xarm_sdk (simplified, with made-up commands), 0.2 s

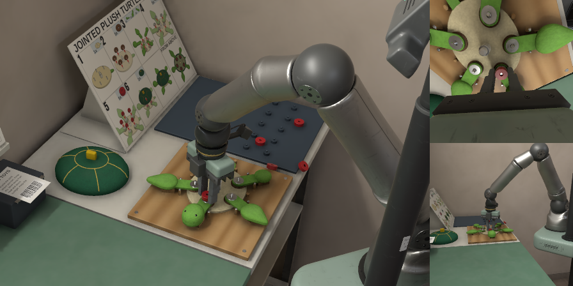R 390 279 35, 0 0 -100, -96 -27 0, 25. Base. Camera -707 787 1104, 72 -34 -61, -38 -92 6
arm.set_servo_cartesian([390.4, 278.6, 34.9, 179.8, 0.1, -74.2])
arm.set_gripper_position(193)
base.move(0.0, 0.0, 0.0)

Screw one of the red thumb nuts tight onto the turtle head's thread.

arm.set_servo_cartesian([390.0, 278.4, 34.9, 180.1, -0.3, -100.4])
arm.set_gripper_position(2)
